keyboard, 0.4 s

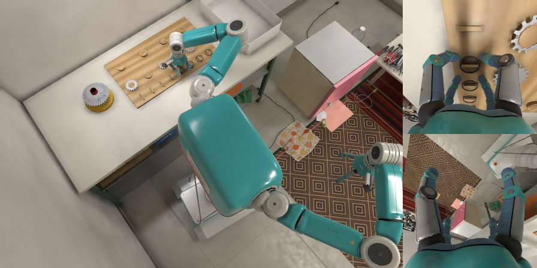R 552 1050 268, 0 100 0, -49 0 87, 126, tips 0 -73 123, 72 0 123, 0 72 123, -72 0 123. L -131 1294 900, 0 100 -1, -99 0 12, 53, tips 0 33 123, 33 0 123, 0 -33 123, -33 0 123. Base. Camera 1332, -1 93 37, 100 1 0

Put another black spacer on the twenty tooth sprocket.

L> f10
